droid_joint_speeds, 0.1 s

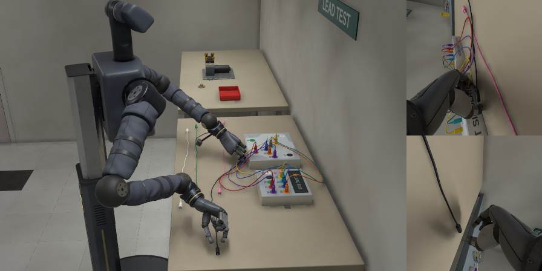R joints -52 46 -3 132 -37 -85 46, 213 -483 50, -21 -75 -63, 95 -30 5, 11, tips 15 29 124, 15 65 125, 6 43 74, -10 40 66, -21 39 60. L joints 51 39 -89 94 33 -15 -32, 545 56 13, 70 -8 -71, 12 99 0, 26, tips 15 -18 124, 15 -75 125, 6 -43 74, -10 -40 66, -21 -39 59. Torso joints 751. Base. Camera -218 -1632 1008, 29 85 -43, 94 -34 -2

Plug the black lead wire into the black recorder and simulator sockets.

[0.00, 0.00, 0.00, 0.00, 0.00, 0.00, 0.00, 0.88, 0.000, 0.000, 0.000, 0.000, 0.000, 0.000, 0.000, 0.000, 0.000, 0.000, 0.000, 0.000, 0.000, 0.000, 0.000, 0.00, 0.00, 0.00, 0.00, 0.00, 0.00, 0.00, 0.85, -0.002, -0.060, 0.000, -0.001, 0.061, 0.000, 0.000, 0.000, 0.000, 0.000, 0.000, 0.000, 0.000, 0.000, 0.000, 0.000, 0.000, 0.000, 0.00]
